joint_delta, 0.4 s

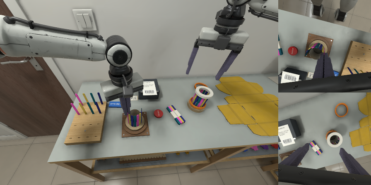R joints 113 51 -100 85 -76 99 -119, 501 -319 1047, 0 0 -100, -45 -89 0, 108. L joints 110 14 -109 98 109 -74 -81, 414 16 942, 0 0 -100, -35 94 0, 1. Torso joints 350. Base. Camera 150 -8 1320, 69 -7 -72, -11 -99 0

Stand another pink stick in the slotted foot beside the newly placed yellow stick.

L500500500500500500500513 B500500500
